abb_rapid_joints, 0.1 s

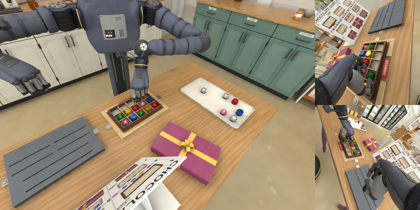R joints 80 70 -60 101 108 -78 -28, 500 -300 179, 0 0 -100, 50 87 0, 0, tips 17 35 107, 18 58 108, 7 43 74, -10 40 66, -21 39 60. L joints 75 35 -87 127 42 -80 71, 445 33 22, 0 0 -100, -92 39 0, 21, tips 17 -22 107, 17 -72 108, 6 -43 74, -10 -40 66, -21 -39 59. Torso joints 642. Base. Camera 966 -67 515, -64 26 -72, 33 94 4
T_ROB_R: MoveAbsJ [80.1,69.6,-60.5,101.0,108.1,-77.8,-28.2], vmax, fine, tool0;
T_ROB_R: g_MoveTo 0.4;
T_ROB_R: Set_thumb [17.2,35.2,106.7];
T_ROB_R: Set_index [18.3,58.1,108.1];
T_ROB_R: Set_middle [6.5,43.1,73.9];
T_ROB_R: Set_ring [-10.1,40.1,65.8];
T_ROB_R: Set_little [-21.1,38.8,59.6];
T_ROB_L: MoveAbsJ [74.9,34.8,-87.0,127.1,41.7,-80.0,71.0], vmax, fine, tool0;
T_ROB_L: g_MoveTo 21.0;
T_ROB_L: Set_thumb [16.9,-21.9,106.7];
T_ROB_L: Set_index [16.8,-72.2,108.2];
T_ROB_L: Set_middle [6.4,-43.5,74.2];
T_ROB_L: Set_ring [-10.1,-39.9,65.9];
T_ROB_L: Set_little [-21.1,-38.8,59.2];
Set_torso [642.2];
Set_base [0.0,0.0,0.0];

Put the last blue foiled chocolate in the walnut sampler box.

T_ROB_R: MoveAbsJ [80.1,69.6,-60.5,101.1,108.1,-77.7,-28.1], vmax, fine, tool0;
T_ROB_R: g_MoveTo 1.0;
T_ROB_R: Set_index [18.2,58.0,108.1];
T_ROB_R: Set_middle [6.5,43.9,73.8];
T_ROB_R: Set_ring [-10.2,40.4,65.3];
T_ROB_R: Set_little [-21.6,39.5,58.9];
T_ROB_L: MoveAbsJ [77.8,37.6,-85.5,127.6,46.1,-79.2,68.8], vmax, fine, tool0;
T_ROB_L: Set_thumb [16.9,-21.5,106.7];
T_ROB_L: Set_index [16.9,-72.5,108.2];
T_ROB_L: Set_middle [6.4,-43.6,73.8];
T_ROB_L: Set_ring [-10.2,-39.8,65.9];
T_ROB_L: Set_little [-20.7,-38.8,59.2];
Set_base [-0.2,0.0,0.0];
